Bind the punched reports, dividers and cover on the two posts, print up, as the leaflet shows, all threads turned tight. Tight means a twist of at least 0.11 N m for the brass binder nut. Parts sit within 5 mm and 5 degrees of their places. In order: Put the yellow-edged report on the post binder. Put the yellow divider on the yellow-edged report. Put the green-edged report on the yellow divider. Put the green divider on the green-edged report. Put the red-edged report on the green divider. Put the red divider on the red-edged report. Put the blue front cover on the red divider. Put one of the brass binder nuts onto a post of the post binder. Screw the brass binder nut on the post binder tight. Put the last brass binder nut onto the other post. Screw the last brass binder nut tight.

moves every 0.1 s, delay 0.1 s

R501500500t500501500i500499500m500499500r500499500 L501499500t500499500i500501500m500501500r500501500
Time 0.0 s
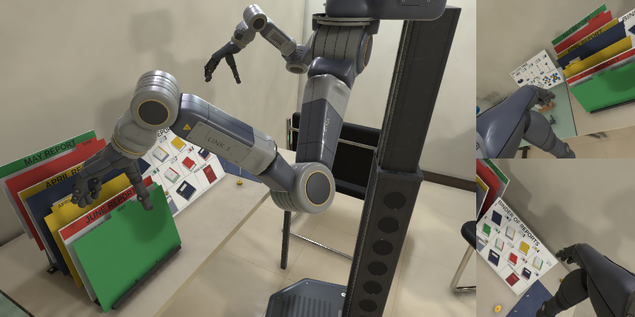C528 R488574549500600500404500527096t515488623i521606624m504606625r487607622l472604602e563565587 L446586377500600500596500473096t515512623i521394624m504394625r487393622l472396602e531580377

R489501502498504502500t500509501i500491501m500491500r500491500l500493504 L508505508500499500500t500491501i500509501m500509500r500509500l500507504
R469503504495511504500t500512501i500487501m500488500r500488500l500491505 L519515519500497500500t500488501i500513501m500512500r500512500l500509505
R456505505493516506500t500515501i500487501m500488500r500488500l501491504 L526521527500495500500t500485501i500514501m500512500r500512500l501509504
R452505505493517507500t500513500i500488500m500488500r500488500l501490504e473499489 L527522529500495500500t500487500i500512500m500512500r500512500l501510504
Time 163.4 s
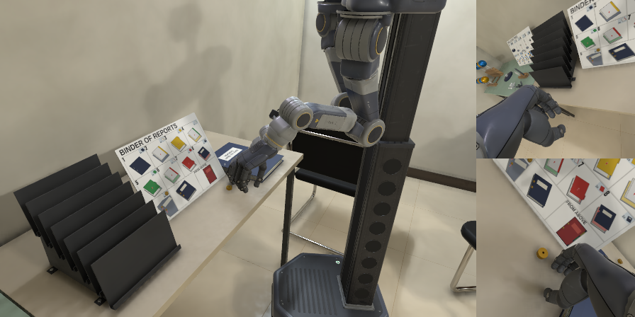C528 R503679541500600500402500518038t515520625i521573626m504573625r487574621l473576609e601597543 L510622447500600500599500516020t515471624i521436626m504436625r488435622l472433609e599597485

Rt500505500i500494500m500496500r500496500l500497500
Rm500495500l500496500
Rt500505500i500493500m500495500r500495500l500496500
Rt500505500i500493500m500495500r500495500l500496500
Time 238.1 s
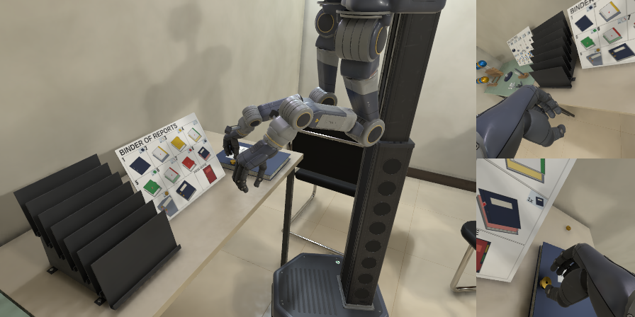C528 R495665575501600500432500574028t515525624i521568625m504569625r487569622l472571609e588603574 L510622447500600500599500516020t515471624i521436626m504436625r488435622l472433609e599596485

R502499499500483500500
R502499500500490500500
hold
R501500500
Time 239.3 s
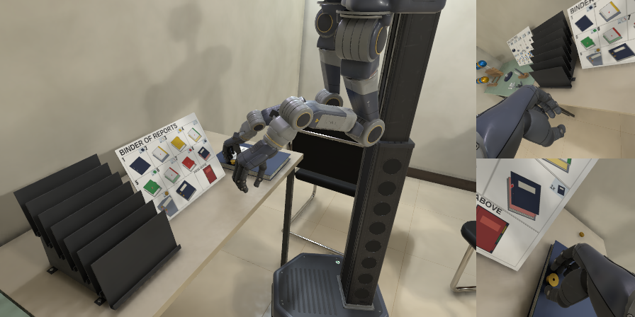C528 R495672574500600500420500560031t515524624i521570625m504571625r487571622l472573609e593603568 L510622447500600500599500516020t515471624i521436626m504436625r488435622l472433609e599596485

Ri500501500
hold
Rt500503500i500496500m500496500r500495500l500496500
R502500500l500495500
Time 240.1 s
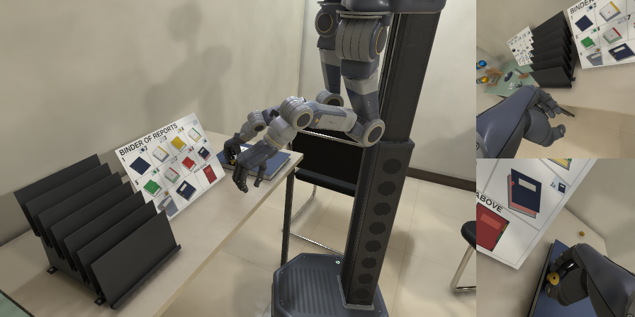C528 R496672574500600500420500560020t515529624i521564625m504563625r487562622l472565609e594603568 L510622447500600500599500516020t515471624i521436626m504436625r488435622l472433609e599596485

Rt499500500i500499500m500500499l500495500
Rt500510497i499495498m500498499
Rt502521493i499490496m500496498
Rt503527489i499486495m500493497
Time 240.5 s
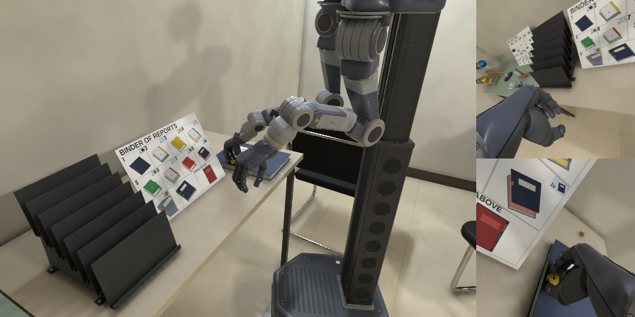C528 R496672574500600500420500560018t515530624i521563625m504562625r487558622l472560609e594603568 L510622447500600500599500516020t515471624i521436626m504436625r488435622l472433609e599596485

R501499500500502500500t503525490
R501499500500516500500t503525491i500485495m501492497l500499500
R500500500500530500500e469498535
R500499501501527500500i499484495
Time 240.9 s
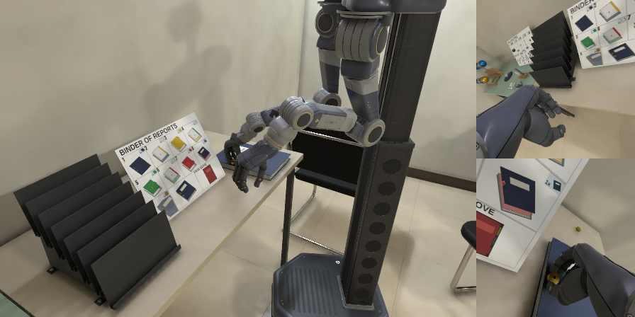C528 R496672574500600500430500572016t514532623i522563625m504563625r487558622l472560609e591603570 L510622447500600500599500516020t515471624i521436626m504436625r488435622l472433609e599596485

R501499501501513500500t505524491i498486495m500490496
R502499501500504500500
hold
hold
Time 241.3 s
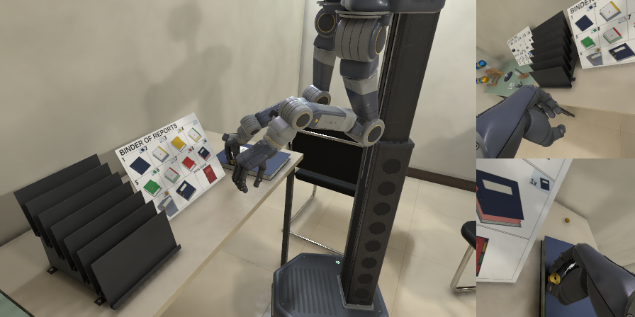C528 R495672574500600501444499583015t514532623i521561625m504564625r487558622l472559609e583602578 L510622447500600500599500516020t515471624i521436626m504436625r488435622l472433609e599596485

R503500502499510499500
R503500502499525499500
R502499501500525500500
R501499499t507524490i499489496m501488495
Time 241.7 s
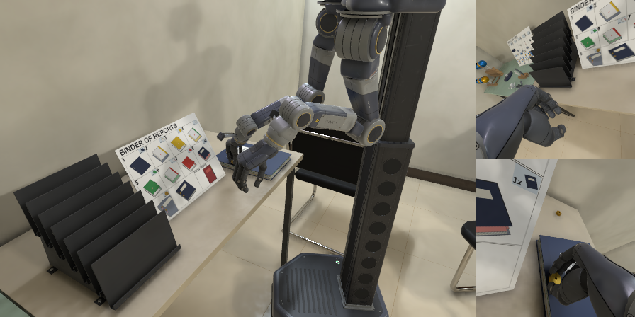C528 R495672574500600500467500594015t512533623i521559624m504565626r487558622l472559609e574600581 L510622447500600500599500516020t515471624i521436626m504436625r488435622l472433609e599596485

R502499499500503500500
Rt510524491i499491497m500486495
R502499500t510522492m500487495
Rt505511497i500495499m500493498
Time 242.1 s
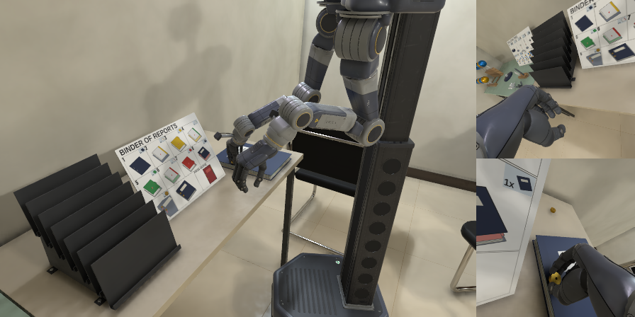C528 R495672574500600501469499595015t512533623i521560625m504566626r487558622l472559609e573600581 L510622447500600500599500516020t515471624i521436626m504436625r488435622l472433609e599596485

Rt499500500i500499500m501500500
Rt499498500i500501500m501501500r500502500l500502500
Rt500498500i500503500m500503500r500504500l500504500
Rt500497499i500504499m500503499r500505500l500505500
Rt501493500i499508500m500506499r500511500l500509500
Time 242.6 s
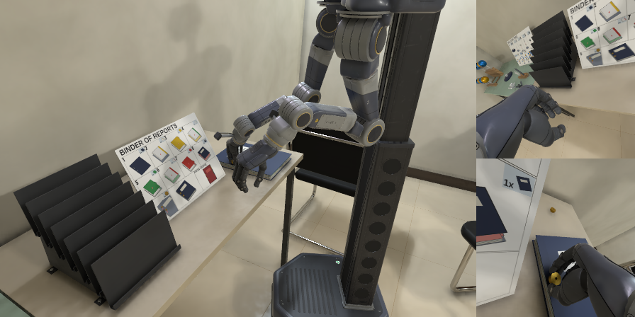C528 R495672574500600501469499595020t511530623i522562625m505568626r487560622l472561609e573600581 L510622447500600500599500516020t515471624i521436626m504436625r488435622l472433609e599596485

Rt502493501i499509500m500503500l500510500
Rt503495501r500508500l500508500
Ri500502501
hold
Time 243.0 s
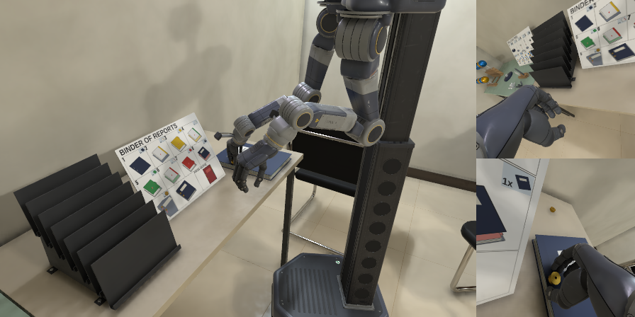C528 R496672574500600500469500595033t513523624i521571625m505572626r487571622l472572609e573600580 L510622447500600500599500516020t515471624i521436626m504436625r488435622l472433609e599596485

R500493500t501499500
R501484500
R501478500r501499499
R501477500i500501500r501500499l500501500
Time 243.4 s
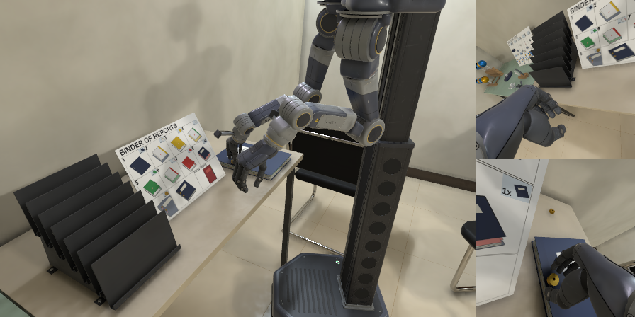C528 R495669574500600500469500595034t515523624i521571626m505572626r487572622l472573609e574600580 L510622447500600500599500516020t515471624i521436626m504436625r488435622l472433609e599596485

R506484513500496500500t500496501i500504500m499503500r500504500l500505500
R513494534499488500500
R517499547499483500500t500497500
R517499550500482500500
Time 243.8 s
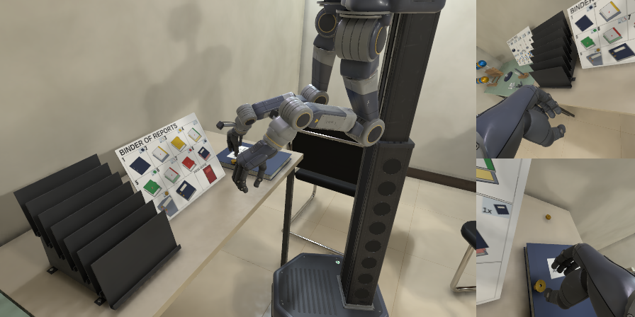C528 R498662584501600499459501591040t515519625i521575626m504575626r487576622l472578609e590603573 L510622447500600500599500516020t515471624i521436626m504436625r488435622l472433609e599596485

R517500551501482500500
R517500551501482501500
R518500551501482501500
R518500551501481500500
